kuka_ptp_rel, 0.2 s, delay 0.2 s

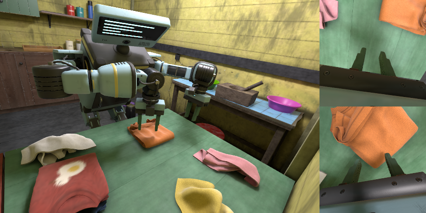R joints 132 24 -89 97 97 -92 -70, 518 -75 853, 0 1 -100, 61 80 1, 58. L joints 125 30 -76 88 94 -97 -32, 574 132 878, -1 -14 -99, -100 1 0, 33. Torso joints 271. Base. Camera 945 -435 1203, -66 63 -41, 65 75 12

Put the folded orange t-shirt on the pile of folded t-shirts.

R: PTP_REL {A1 -0.04, A2 0.22, A3 0.08, A4 -0.33, A5 -0.21, A6 0.00, A7 4.72}
R: GRIP(51.5)
L: PTP_REL {A1 0.11, A2 -1.63, A3 -0.21, A4 -0.09, A5 -0.46, A6 -0.15, A7 1.12}
